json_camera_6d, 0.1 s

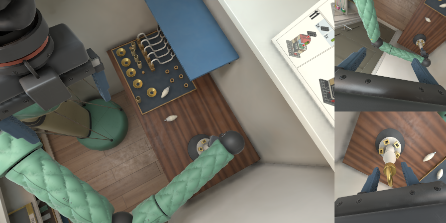R 233 164 882, -2 24 97, -96 -27 4, 52. L -152 2 288, -5 51 86, 77 -54 36, 110. Base. Camera 1215, 2 -24 -97
{"right": {"position": [0.233, 0.164, 0.882], "rotation": [-0.270, 0.933, -0.236, -0.962, -0.268, 0.042], "gripper": 0.052}, "left": {"position": [-0.152, 0.002, 0.288], "rotation": [-0.642, -0.675, 0.363, 0.765, -0.535, 0.358], "gripper": 0.110}, "base": [0.000, 0.000, 0.000]}

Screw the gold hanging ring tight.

{"right": {"position": [0.234, 0.164, 0.881], "rotation": [0.093, 0.968, -0.235, -0.995, 0.084, -0.047], "gripper": 0.052}, "left": {"position": [-0.152, 0.002, 0.287], "rotation": [-0.642, -0.675, 0.363, 0.765, -0.535, 0.359], "gripper": 0.110}, "base": [0.000, 0.000, 0.000]}
